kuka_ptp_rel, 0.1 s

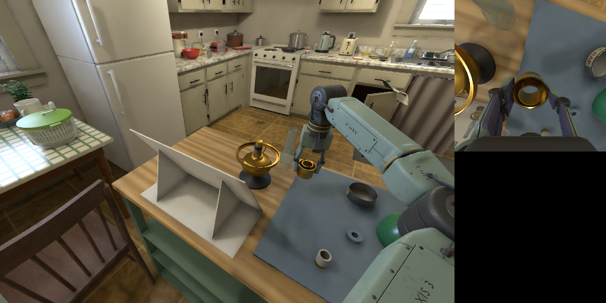R joints 33 100 -82 75 -82 100 -147, 824 49 929, 0 0 -100, 17 -99 0, 57. Torso joints 618. Base. Head 29 35. Camera 233 42 1364, 72 39 -58, 48 -88 0

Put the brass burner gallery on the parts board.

PTP_REL {A1 0.94, A2 -1.37, A3 -1.10, A4 0.89, A5 -1.00, A6 -1.39, A7 0.50}
GRIP(46.3)
